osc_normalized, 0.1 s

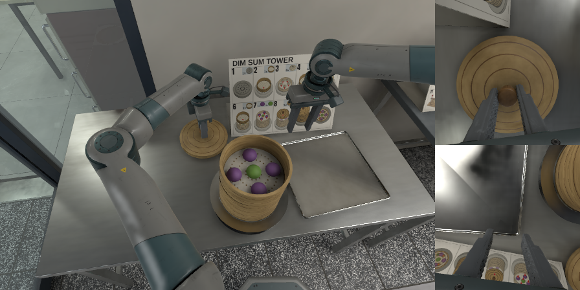R 628 -6 178, -1 0 -100, -14 99 0, 49. L 710 318 57, 0 0 -100, -96 -27 0, 31. Base. Camera 122 256 802, 57 1 -82, 0 -100 -1

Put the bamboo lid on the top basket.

[0.000, 0.000, 0.000, 0.000, 0.000, 0.000, 0.24, -0.003, 0.001, 0.050, 0.000, 0.000, 0.000, 0.75, 0.000, 0.000, 0.000]
